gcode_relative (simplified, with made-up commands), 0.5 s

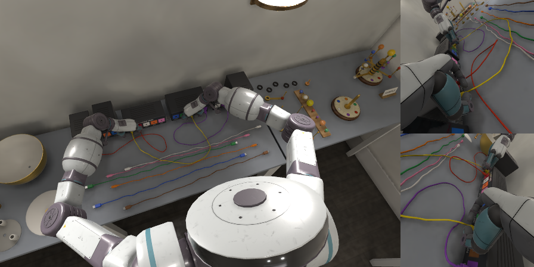R 750 -141 43, 13 -8 -99, 7 99 -7, 5, tips 24 40 133, 26 77 135, 8 55 93. L 750 211 41, 13 -9 -99, -6 99 -10, 5, tips 24 -40 134, 27 -77 136, 9 -54 92. Base. Camera 52 148 1269, 42 -21 -88, -33 -94 7

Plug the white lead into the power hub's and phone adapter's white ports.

T1 G91 G1 X-42.8 Y-40.0 Z14.2 A0.4 B0.3 C-15.0 S5.6
T2 G91 G1 X-42.4 Y11.1 Z14.3 A1.4 B1.6 C15.7 S4.8
